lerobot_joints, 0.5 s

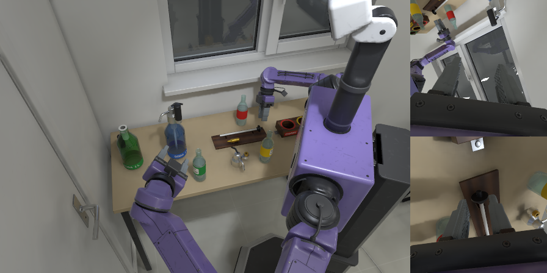R joints 133 123 35 103 -62 -103 -10, 294 -486 86, -4 38 -93, -52 78 34, 34. L joints 93 88 99 121 134 62 72, 443 185 464, 20 -91 -35, 86 0 51, 56. Torso joints 833. Base. Camera 176 632 1075, 25 -65 -72, -94 -35 -2
{"right_j1.pos": 133.1, "right_j2.pos": 122.9, "right_j3.pos": 34.8, "right_j4.pos": 102.8, "right_j5.pos": -61.7, "right_j6.pos": -102.9, "right_j7.pos": -9.6, "right_grip.pos": 36, "left_j1.pos": 93.4, "left_j2.pos": 87.6, "left_j3.pos": 98.5, "left_j4.pos": 121.0, "left_j5.pos": 134.1, "left_j6.pos": 61.5, "left_j7.pos": 71.9, "left_grip.pos": 60, "t1.pos": 832.8, "forward.pos": 0.0, "left.pos": 0.0, "turn_left.pos": 0.0}

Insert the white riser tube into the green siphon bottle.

{"right_j1.pos": 137.2, "right_j2.pos": 126.3, "right_j3.pos": 26.0, "right_j4.pos": 100.6, "right_j5.pos": -69.4, "right_j6.pos": -96.4, "right_j7.pos": -13.5, "right_grip.pos": 36, "left_j1.pos": 93.3, "left_j2.pos": 87.6, "left_j3.pos": 98.5, "left_j4.pos": 121.0, "left_j5.pos": 134.1, "left_j6.pos": 61.6, "left_j7.pos": 71.9, "left_grip.pos": 60, "t1.pos": 832.9, "forward.pos": 0.0, "left.pos": 0.0, "turn_left.pos": 0.0}
